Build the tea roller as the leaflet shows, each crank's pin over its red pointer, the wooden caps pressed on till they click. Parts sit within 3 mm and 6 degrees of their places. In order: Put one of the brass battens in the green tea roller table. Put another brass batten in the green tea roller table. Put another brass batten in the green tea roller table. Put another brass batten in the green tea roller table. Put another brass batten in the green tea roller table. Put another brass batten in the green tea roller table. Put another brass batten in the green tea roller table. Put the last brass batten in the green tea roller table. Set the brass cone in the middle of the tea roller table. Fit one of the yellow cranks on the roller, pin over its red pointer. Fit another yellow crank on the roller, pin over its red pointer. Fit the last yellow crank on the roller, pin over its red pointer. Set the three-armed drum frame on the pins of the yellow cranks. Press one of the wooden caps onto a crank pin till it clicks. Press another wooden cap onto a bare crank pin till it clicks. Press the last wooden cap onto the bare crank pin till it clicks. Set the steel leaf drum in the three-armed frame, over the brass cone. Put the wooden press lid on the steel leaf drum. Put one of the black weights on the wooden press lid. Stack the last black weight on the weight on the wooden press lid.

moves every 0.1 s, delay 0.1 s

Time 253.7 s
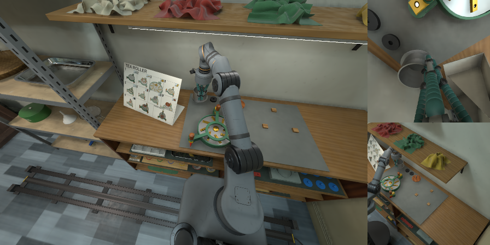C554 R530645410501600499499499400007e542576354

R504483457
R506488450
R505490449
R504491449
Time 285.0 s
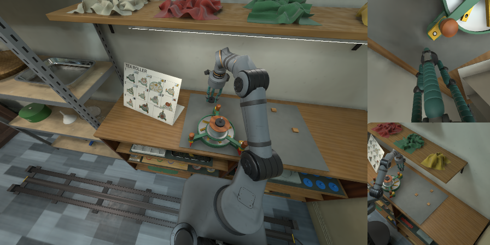C554 R548646407502599513482513402048e558565340

R475477457
R475477457
R476477457498500500500
R476477457
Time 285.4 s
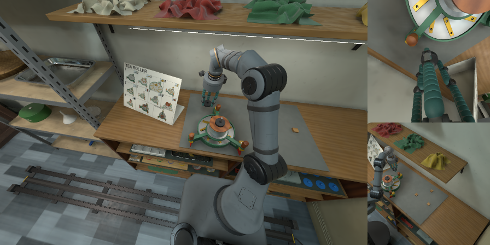C554 R538636389502599512482512402048e557553325

R476477457498500500500
R480476455
R488474455498500500500
R502474457
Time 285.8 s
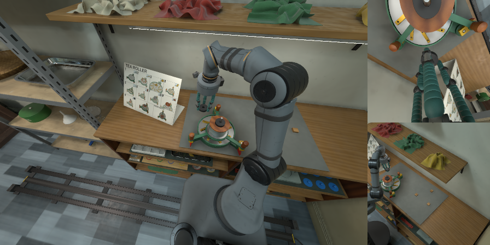C554 R528626370502599511482511402048e557546311

R516476460
R532480469498501500500
R542484478
R540489486498500500500
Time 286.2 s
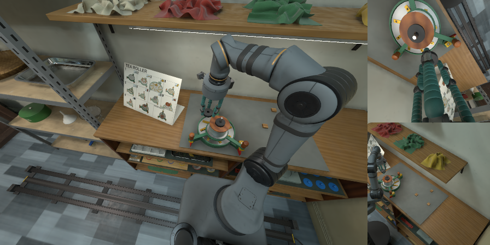C554 R535616353502599511482511402048e566541296

R532493490498500500500
R520501494
R510508497
R503508500
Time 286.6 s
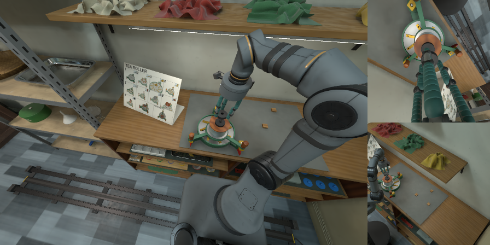C554 R549613348501600509482509402048e573540288

R501504501
R500501500
R500500500
hold
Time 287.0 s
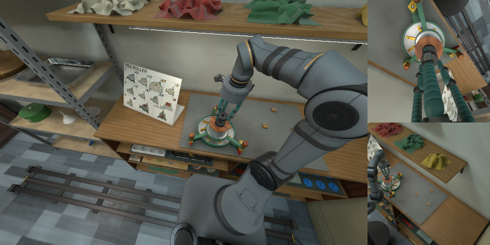C554 R549616348502600508482508402048e573540288

hold
R500501500501500500500
R500502499503500500500
R500503499503500500500
R500504499502500500500
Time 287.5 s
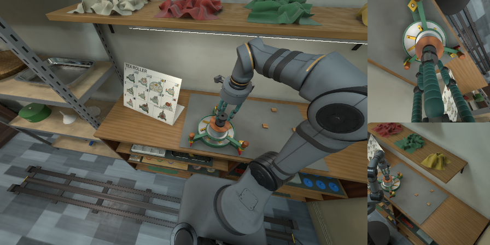C554 R549617348502599511482511402048e574540287

R500505500
R500505500
R500505500
R500505500
